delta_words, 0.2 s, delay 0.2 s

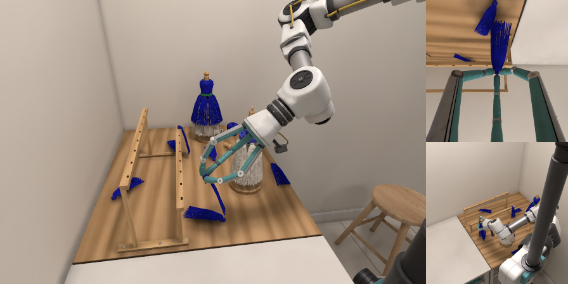R -14 346 457, -74 66 -14, -18 -38 -91, 7, tips 0 -11 199, 9 6 199, -7 4 197. Base. Camera 518, 0 49 87, 100 -1 0

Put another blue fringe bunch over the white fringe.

R right 108 up 39 away 72 tipnear 1 ccw 6 tipright 1 close 7t500507498i493493497m504498499 B500500500
